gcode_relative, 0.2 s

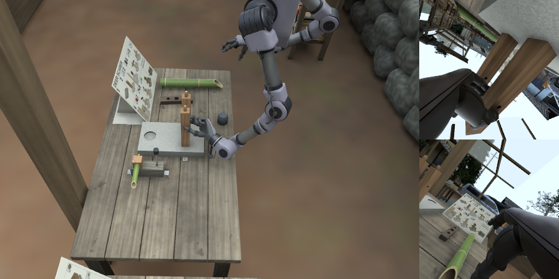R 199 -200 227, 52 24 -82, 74 34 58, 96, tips 15 -12 123, 26 105 124, 5 106 125, -11 40 66, -27 38 60. L 263 346 190, 89 28 35, -31 95 2, 28, tips 15 -24 124, 22 -67 125, 5 -67 125, -12 -43 55, -28 -40 51. Base. Camera -110 1323 1327, 16 -62 -76, -95 -31 5

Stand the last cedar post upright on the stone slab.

T2 G91 G1 X-0.1 Y0.1 Z-0.5 A0.0 B0.0 C0.0 S26.8
T2 M100 (thumb) -2.0 23.6 7.6
T2 M100 (index) 0.5 -13.0 4.0
T2 M100 (middle) 0.0 -13.0 4.5
